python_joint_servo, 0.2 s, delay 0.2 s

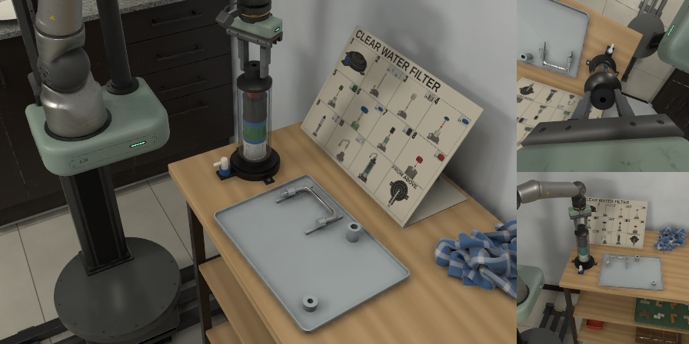R joints -23 12 31 101 -6 69 -60, 330 350 274, 0 0 -100, -89 -45 0, 41. Torso joints 536. Base. Camera 1289 -148 906, -67 35 -65, 47 88 0
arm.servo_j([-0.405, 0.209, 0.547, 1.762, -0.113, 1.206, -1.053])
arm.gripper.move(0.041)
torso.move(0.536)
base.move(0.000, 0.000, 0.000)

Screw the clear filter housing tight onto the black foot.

arm.servo_j([-0.496, 0.201, 0.440, 1.760, -0.087, 1.201, -0.208])
arm.gripper.move(0.033)
